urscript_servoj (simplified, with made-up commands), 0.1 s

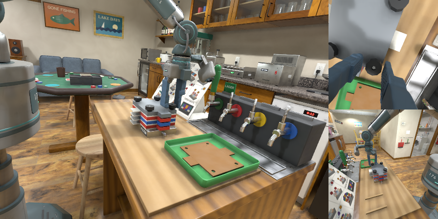R joints 29 55 75 0 49 61, 617 -328 119, 0 0 -100, 100 0 0, 41. Torso joints 258. Camera 228 -828 295, 53 79 -30, 84 -53 10
servoj([0.5114, 0.9660, 1.3085, 0.0045, 0.8593, 1.0566])
rq_move(138)
set_torso([0.258])

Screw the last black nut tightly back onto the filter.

servoj([0.5002, 0.9534, 1.3367, 0.0004, 0.8455, 0.5468])
